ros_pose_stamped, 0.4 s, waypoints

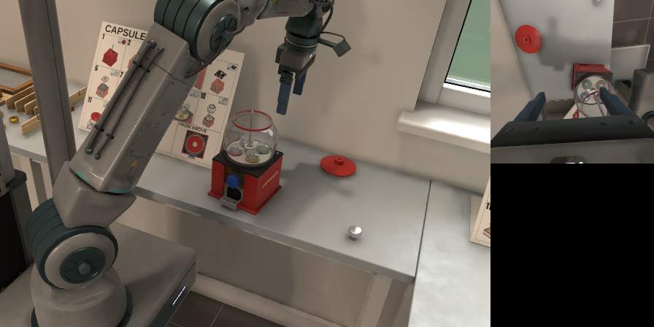R 234 528 240, -6 0 -100, -2 -100 0, 100. Base. Camera 479 -426 718, -28 78 -56, 92 38 7
pose: {position: {x: 0.2335, y: 0.5283, z: 0.2399}, orientation: {x: -1.000, y: 0.008, z: 0.029, w: 0.000}}
gripper: {position: 0.0997}
base: {forward: 0.0000, left: 0.0000, turn_left: 0.000}

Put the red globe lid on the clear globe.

pose: {position: {x: 0.2868, y: 0.5902, z: 0.1964}, orientation: {x: -0.938, y: 0.340, z: 0.057, w: 0.022}}
gripper: {position: 0.0653}
base: {forward: -0.0001, left: 0.0000, turn_left: 0.000}
